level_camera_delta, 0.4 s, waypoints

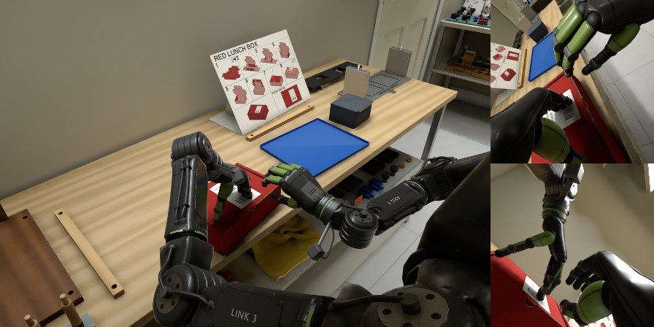R 49 552 669, -55 51 66, -48 -84 26, 24, tips 15 27 124, 21 66 125, 4 66 125, -13 67 122, -27 69 109. L -45 591 659, -4 100 -4, -63 -6 -77, 96, tips 15 12 123, 21 -104 125, 4 -105 125, -12 -107 122, -28 -104 103. Base. Camera 1482, -1 58 82, 100 3 0

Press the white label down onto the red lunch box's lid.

R507498500500500500501t500500500i500501501m500500500r500500500l500500500 L499504499498500501500t500501501i500499499m501498500l500500500 B500500500
